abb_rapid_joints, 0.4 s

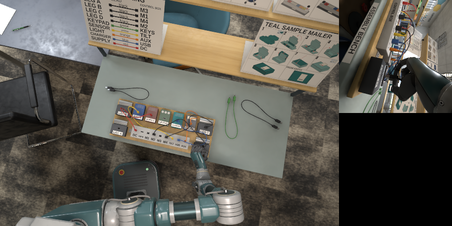R joints 7 98 -95 107 -84 -70 104, 264 -516 955, 65 -59 -48, 72 69 12, 1, tips 16 36 106, 22 57 109, 7 46 62, -10 44 56, -22 42 50. Torso joints 846. Base. Camera 274 -340 2155, 16 -1 -99, -12 -99 -1
MoveAbsJ [7.5,97.5,-95.3,106.5,-83.8,-70.2,103.8], vmax, fine, tool0;
g_MoveTo 0.8;
Set_thumb [16.4,35.5,106.4];
Set_index [22.0,57.0,109.3];
Set_middle [6.6,45.7,62.1];
Set_ring [-9.9,43.6,55.8];
Set_little [-21.8,41.9,50.4];
Set_torso [846.1];
Set_base [0.0,0.0,0.0];

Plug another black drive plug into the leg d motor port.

MoveAbsJ [6.9,94.3,-96.0,102.7,-85.2,-72.7,106.9], vmax, fine, tool0;
g_MoveTo 0.0;
Set_thumb [18.6,48.2,100.1];
Set_index [20.7,43.4,100.5];
Set_middle [6.7,45.4,61.9];
Set_ring [-10.0,43.7,55.8];
Set_little [-21.3,42.1,50.1];
Set_base [0.0,-0.1,0.0];
